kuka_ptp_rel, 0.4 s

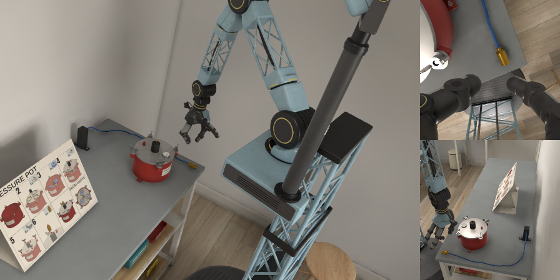R joints 15 48 0 124 1 10 91, 537 -131 172, -3 1 -100, -28 -96 0, 29, tips 0 -22 174, 30 123 159, 0 30 178, -30 124 157. Torso joints 756. Camera -315 1269 1355, 39 -72 -58, -77 -60 23

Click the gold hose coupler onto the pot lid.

PTP_REL {A1 0.85, A2 9.64, A3 -1.10, A4 -3.54, A5 -9.41, A6 -4.03, A7 -12.22}
GRIP(39.2)
SET_thumb({thumb_x 0.0, thumb_y -1.0, thumb_z 0.2})
